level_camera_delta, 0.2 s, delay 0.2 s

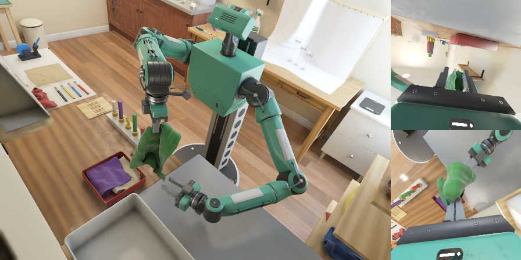R -56 562 604, -1 100 0, 33 0 -95, 2. L 7 817 561, -83 11 54, -55 0 -84, 36. Base. Camera 1727, 10 67 74, 99 -14 0

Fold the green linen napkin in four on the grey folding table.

R500500500500500500498 L502500500 B500500500
